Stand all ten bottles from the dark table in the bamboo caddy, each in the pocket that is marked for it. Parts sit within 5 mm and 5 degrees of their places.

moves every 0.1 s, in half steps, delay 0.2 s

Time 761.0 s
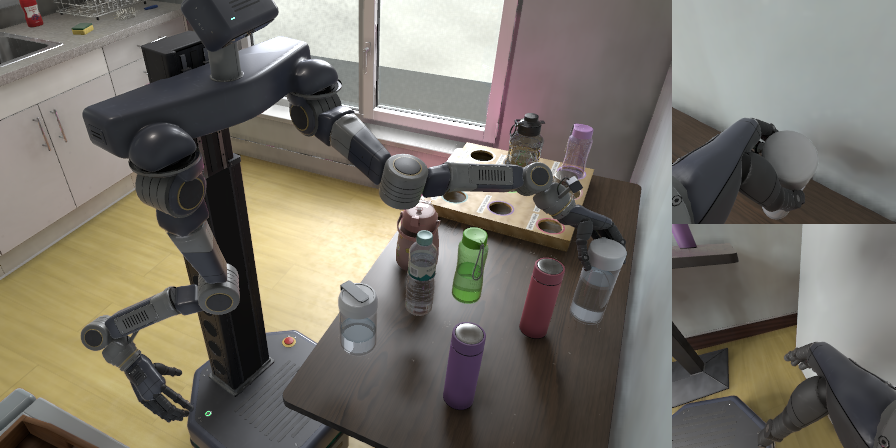C536 R402770455555580525541500409096t515488623i521606624m504606625r487607622l472604602e429708478 L644694479517573433403500475066t515496624i521415626m504414626r487419622l472421609e533650496

Lt500475497i499511499m500508499r500504500
Lt500476497i500512499m500510499l500501500
hold
Lt499476497
L499498503r500504500
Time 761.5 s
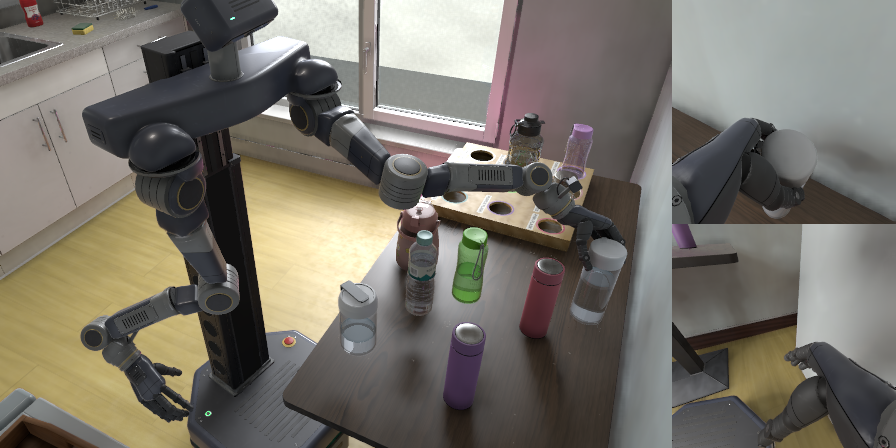C536 R402770455555580525541500409096t515488623i521606624m504606625r487607622l472604602e429708478 L644694479517573433403500475064t516492625i521414625m504412625r487417622l472415609e533650496

hold
L499496503
L499484503
L499468503
L496450518
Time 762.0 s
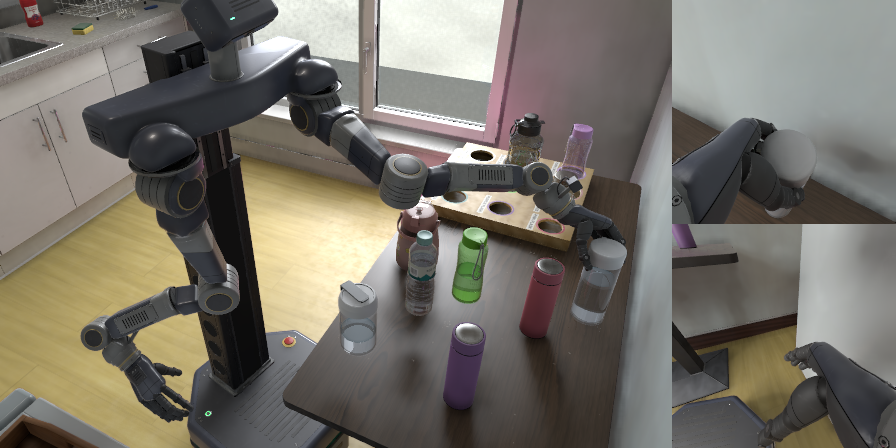C536 R402770455555580525541500409096t515488623i521606624m504606625r487607622l472604602e429708478 L644693479517573434403499475064t516492625i521414625m504412626r487417622l472416609e533649496

L489440540
L483448568499496498500
L478462591500490500500e501482497
L476474603500486500500e502486499
L477478605500482500500e503494501
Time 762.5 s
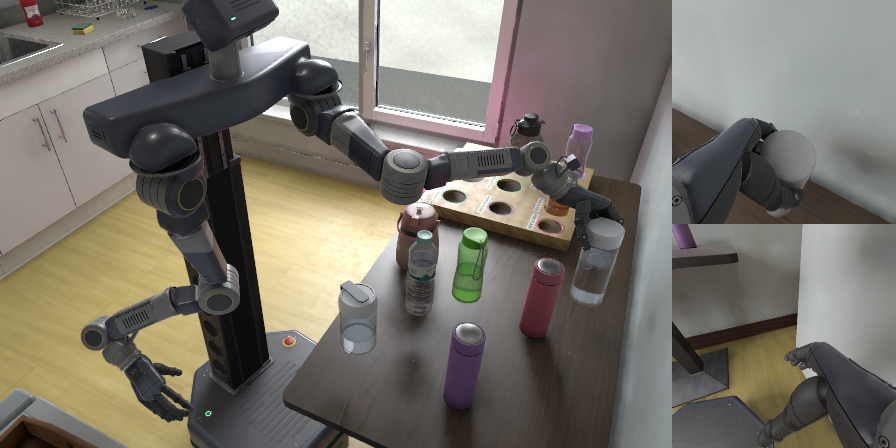C536 R402770455555580525541500409096t515488623i521606624m504606625r487607622l472604602e429708478 L642683487518573434404500474064t514492624i521414625m504412626r487417622l472416609e533646494

L476482603500480500500e503496501
L474482602500478500500e503494501
L474482603500476500500e506494504
L474484603500474500500e509496507
L474486603500472500500e512496510
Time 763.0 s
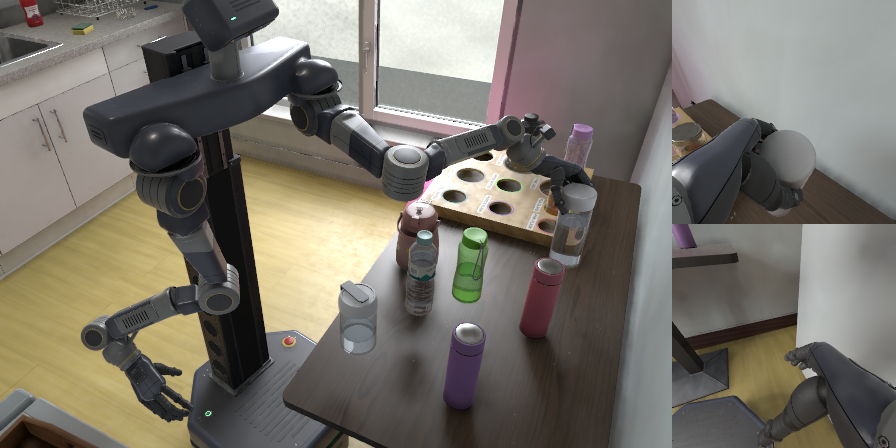C536 R402770455555580525541500409096t515488623i521606624m504606625r487607622l472604602e429708478 L637678515529573438410500457064t514492624i521414625m504412626r487417622l472416609e533643494

L474488603500472500500e516496513
L474488603500472500500e516496513
L474490602500470500500e516498515
L476490601502470499500e520496520
L476492603502470499500e520498520
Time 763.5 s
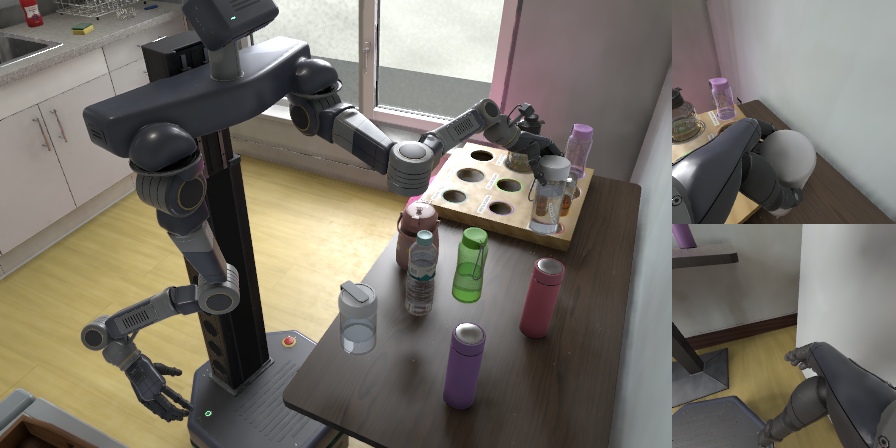C536 R402770455555580525541500409096t515488623i521606624m504606625r487607622l472604602e429707478 L631676544544573447424500435064t514492624i521414625m504412626r487417622l472416609e537642497

L474492603500470500500e524496525
L474492602500470500500e525496527
L476490601500470500500e526496531
L478490600500470500500e528492534
L478492600502470499500e526496535
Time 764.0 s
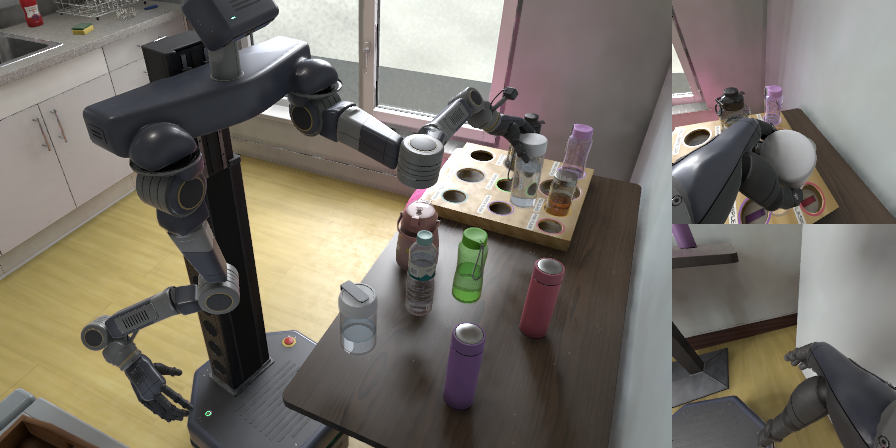C536 R402770455555580525541500409096t515488623i521606624m504606625r487607622l472604602e429708478 L626675573557573462445500416064t514492624i521414625m504412626r487417622l472416609e543642504

L476492601502470499500e528494541
L476492601500470500500e528496545
L476492601500472500500e527496550
L478494602502472499500e527496554
L478496600500472500500e525496557
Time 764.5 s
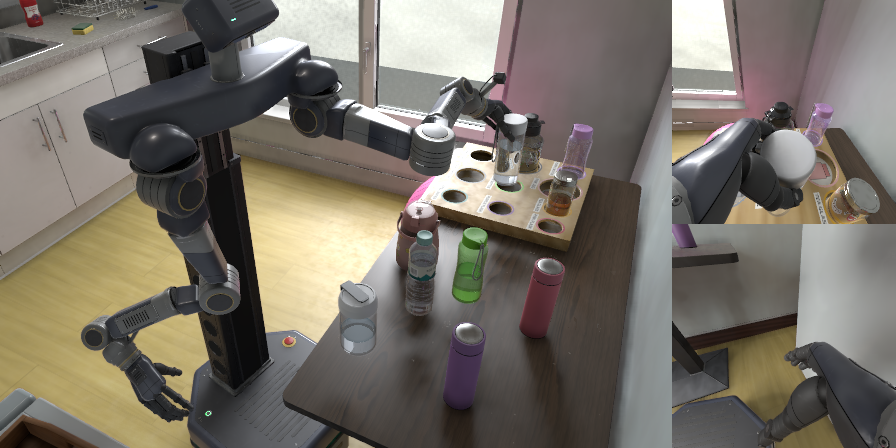C536 R402770455555580525541500409096t515488623i521606624m504606625r487607622l472604602e429708478 L621674601565573480471500404064t514492624i521414625m504412626r487417622l472416609e551640515

L480494601500474500500e526492563
L485494602502476499500e523494568
L491498602502480499500e520494571
L497496601501482497500
L503504593499486498500
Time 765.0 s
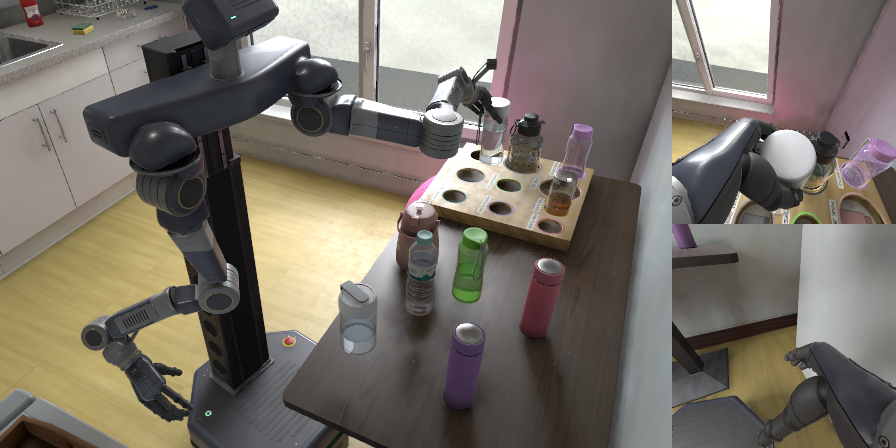C536 R402770455555580525541500409096t515488623i521606624m504606625r487607622l472604602e429707478 L617674630568573496495500400064t514492624i521414625m504412626r487417622l472416609e558639531

L504510580
L502520552t503476497r501504499
L501526525
L500518504t502473497i500512500m501511499r501503500l500502500
hold
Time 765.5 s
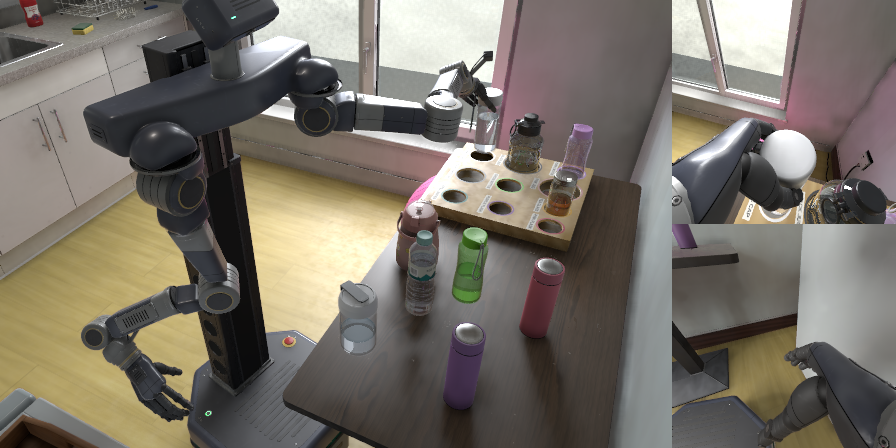C536 R402770456555580525541500409096t515488623i521606624m504606625r487607622l472604602e429707478 L618677654568573503505500400064t514492624i521414625m504412626r487417622l472416609e561640551

L495494498
hold
hold
hold
hold
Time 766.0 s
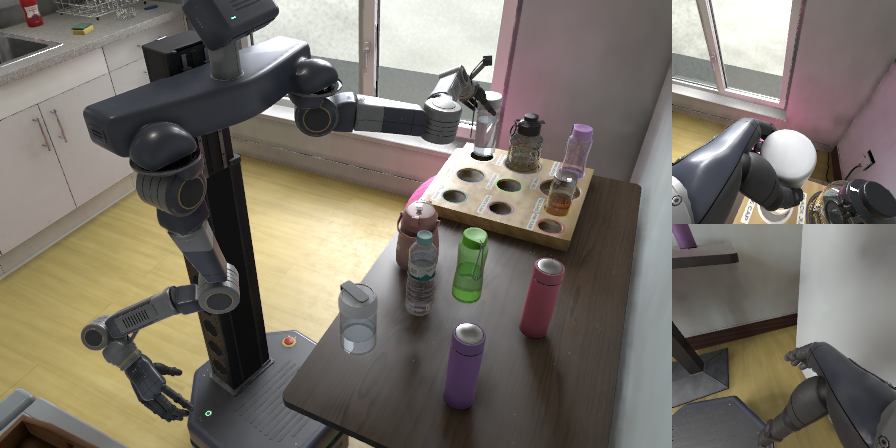C536 R402770455555580525541500409096t515488623i521606624m504606625r487607622l472604602e429707478 L619680654569573503504500400064t515492625i521414626m504412626r487416622l472418609e560642552

L495494498
hold
hold
hold
hold
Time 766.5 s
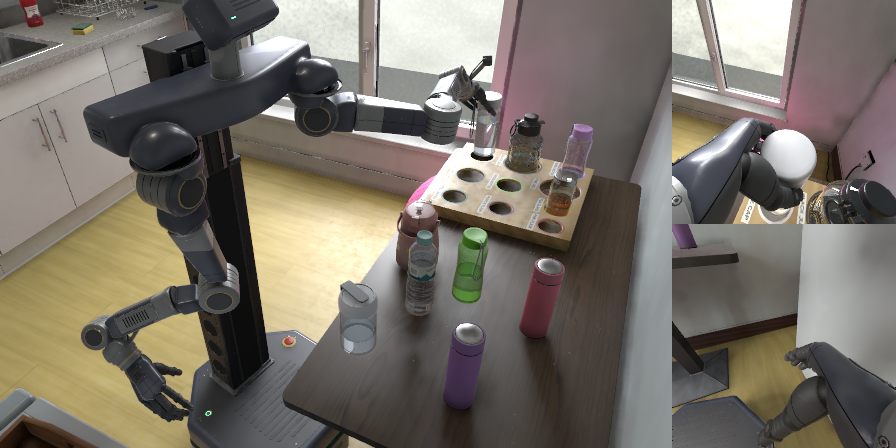C536 R402770455555580525541500409096t515488623i521606624m504606625r487607622l472604602e429707478 L619680654569573503504500400064t515492625i521414626m504412626r487416622l472418609e560642552

hold
hold
Lt503474496
hold
hold
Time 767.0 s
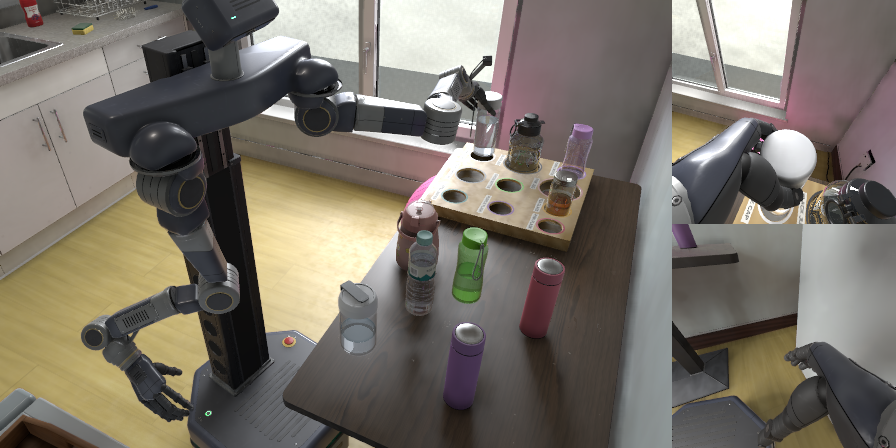C536 R402770455555580525541500409096t515488623i521606624m504606625r487607622l472604602e429707478 L619680654569573503504500400064t515492625i521414626m504412626r487416622l472418609e560642552

L495496498
L494500496501500502500
L494504496
L495504498499500503500
L496504500499500503500
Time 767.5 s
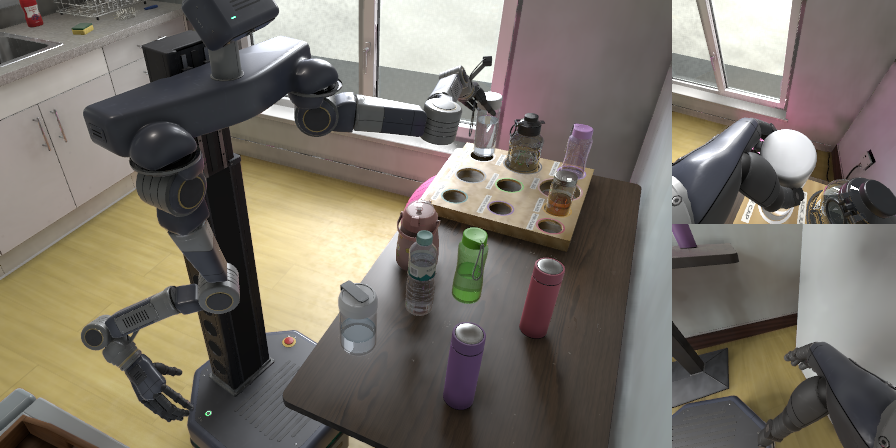C536 R402770455555580525541500409096t515488623i521606624m504606625r487607622l472604602e429707478 L618681654568573503504500400064t516492624i521414626m504412626r487416622l472418609e560643551

L498504501e500496500
L497506499
L496504500
L496506500t501473496i500513499
L496506500
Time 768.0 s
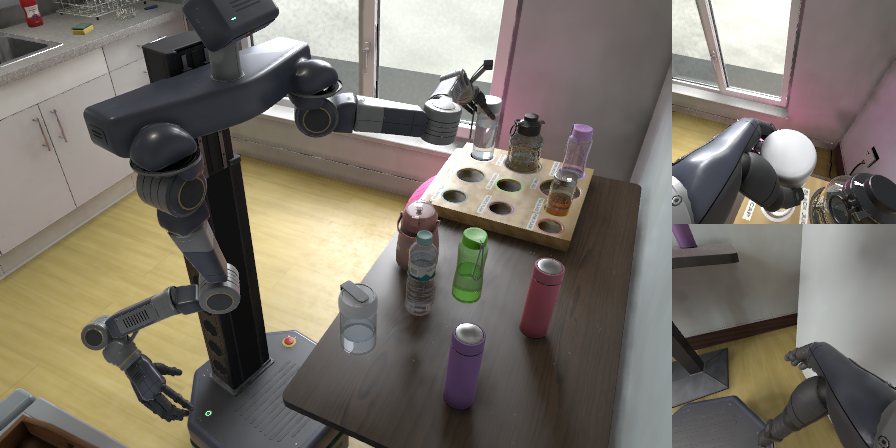C536 R402770455555580525541500409096t515488623i521606624m504606625r487607622l472604602e429708478 L619684654567574503504500400064t516491624i521414626m504412626r487416622l472418609e560643552

L496506500
L496506500
L496506500
L496504500
L496504500
